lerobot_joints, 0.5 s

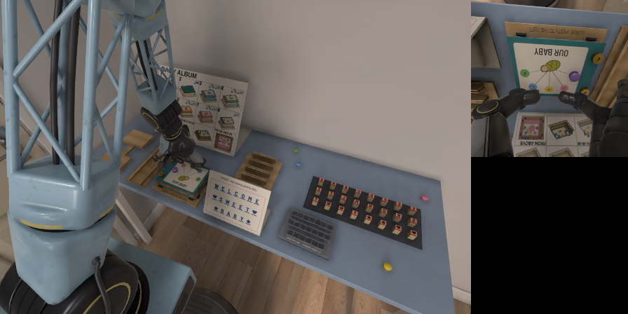R joints 10 29 28 136 -62 17 -11, 537 114 880, 18 1 -98, 9 100 2, 31, tips 0 -28 158, 30 123 159, 0 26 160, -30 123 158. Torso joints 507. Base. Camera 51 -281 1540, 63 26 -73, 34 -94 -4
{"j1.pos": 9.8, "j2.pos": 28.6, "j3.pos": 27.6, "j4.pos": 135.9, "j5.pos": -62.2, "j6.pos": 16.8, "j7.pos": -11.3, "grip.pos": 20, "thumb_x.pos": 0.0, "thumb_y.pos": -28.1, "thumb_z.pos": 157.8, "index_x.pos": 30.3, "index_y.pos": 122.6, "index_z.pos": 158.6, "middle_x.pos": 0.0, "middle_y.pos": 25.7, "middle_z.pos": 160.3, "ring_x.pos": -30.3, "ring_y.pos": 122.5, "ring_z.pos": 158.5, "t1.pos": 506.6, "forward.pos": 0.0, "left.pos": 0.0, "turn_left.pos": 0.0}

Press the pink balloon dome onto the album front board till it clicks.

{"j1.pos": 19.9, "j2.pos": 27.4, "j3.pos": 19.4, "j4.pos": 132.8, "j5.pos": -36.5, "j6.pos": 14.2, "j7.pos": -49.3, "grip.pos": 20, "thumb_x.pos": 0.0, "thumb_y.pos": -28.4, "thumb_z.pos": 158.0, "index_x.pos": 30.3, "index_y.pos": 124.3, "index_z.pos": 156.8, "middle_x.pos": 0.0, "middle_y.pos": 26.2, "middle_z.pos": 160.2, "ring_x.pos": -30.3, "ring_y.pos": 124.3, "ring_z.pos": 157.2, "t1.pos": 506.1, "forward.pos": -0.2, "left.pos": 0.1, "turn_left.pos": 0.0}
